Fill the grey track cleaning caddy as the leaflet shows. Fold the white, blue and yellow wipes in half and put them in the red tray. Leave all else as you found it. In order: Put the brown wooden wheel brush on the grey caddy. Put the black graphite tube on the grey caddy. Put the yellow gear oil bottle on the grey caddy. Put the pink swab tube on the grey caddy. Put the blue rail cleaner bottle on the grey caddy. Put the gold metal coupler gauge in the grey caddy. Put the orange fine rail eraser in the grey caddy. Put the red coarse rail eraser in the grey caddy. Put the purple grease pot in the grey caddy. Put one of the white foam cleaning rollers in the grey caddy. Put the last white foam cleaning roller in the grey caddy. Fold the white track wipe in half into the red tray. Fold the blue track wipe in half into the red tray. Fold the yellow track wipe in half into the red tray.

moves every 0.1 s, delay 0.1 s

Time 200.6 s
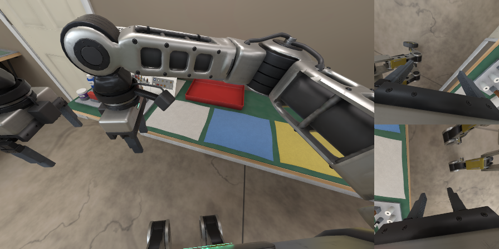C548 R471569295500600500503500400052e538527309 L422569294500600500497500600110e375507236 E495548

B500500427
B500500432
L500500499 B500500440
B500500449
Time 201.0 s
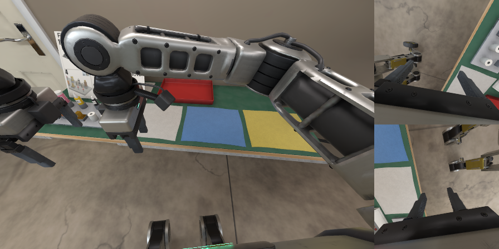C548 R471569295500600500503500400052e539527309 L422569294500600500497500600110e375507237 E495548

B500500458
B500500469
B500500480
L499500499 B501500492
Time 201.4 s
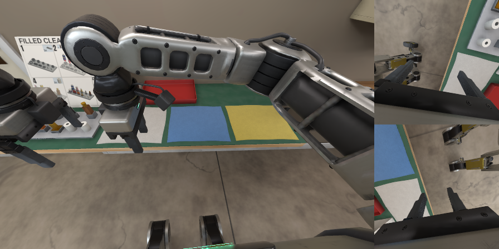C548 R471569295500600500503500400052e540527308 L422569294500600500497500600110e375507239 E495548

R499500500 L499500499500499500500 B508500499
R499500500500499500500 B521500501
B536500500
B548500500
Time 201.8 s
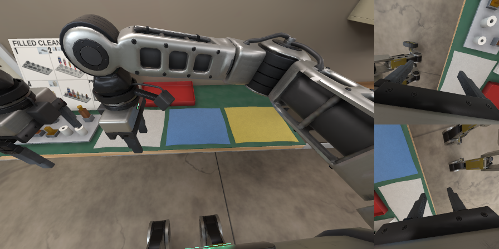C548 R471569295500600500504500400052e541527308 L422569294500600500496500600110e375507240 E495548

B556500500
B559500500
B559500500
B554500500
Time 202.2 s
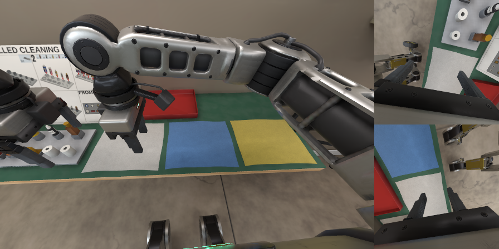C548 R471569295500600500504500400052e541527308 L422569294500600500496500600110e375507239 E495548

B545500500
B533500500
B518500500
hold
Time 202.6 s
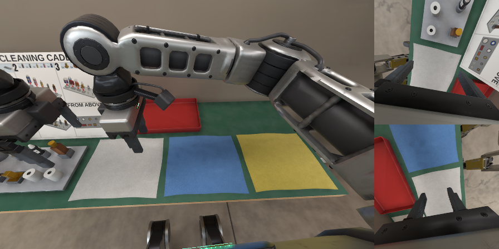C548 R471569295500600500504500400052e541527306 L422569294500600500496500600110e375507238 E495548

hold
hold
hold
hold
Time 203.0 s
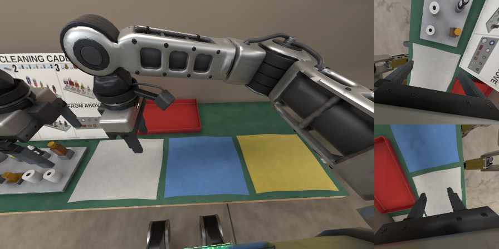C548 R471569295500600500504500400052e541527308 L422569294500600500496500600110e375507239 E495548

hold
E500501
E508507
E518515
E523518
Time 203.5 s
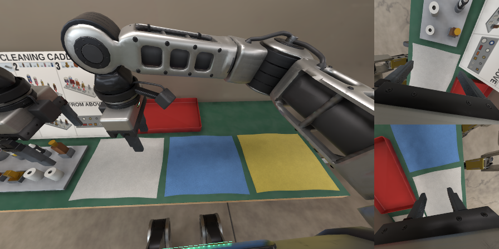C549 R472569296500600500502500400052e542527308 L423569295500600500498500600110e375507241 E496549

hold
hold
hold
hold
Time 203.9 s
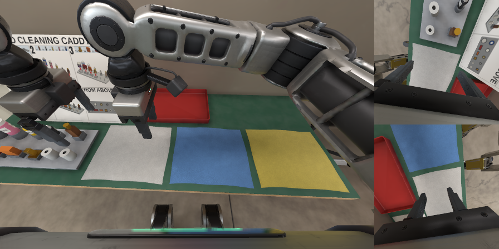C552 R477567299500600500495500400052e547526305 L428568301500600500505500600110e377506251 E500552

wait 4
L499500500
L498500500500499500500
L496499499
L494499499500498501500e499498495
L492499498501497501500e499498493
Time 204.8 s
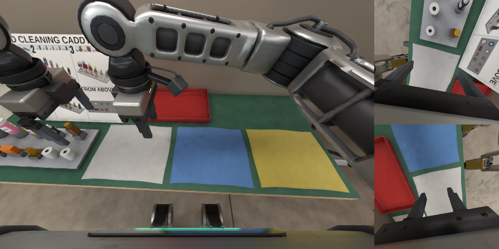C552 R477567299500600500495500400052e547526305 L427568301500600500504500600110e376506250 E500552

L491498498501496500500e498501491
L490498498500496500500e497502490
L489498497500496500500e497502489
L489498497501495500500e497503488
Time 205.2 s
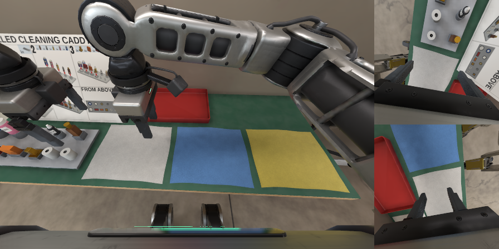C552 R477567299500600500495500400052e548526305 L423567300500600501499499600110e375506247 E500552

L489499496501495500500e497504488
L489499496500495500500e496505488
L489499496500495499500e496507488
L490500495500495499500e496509488
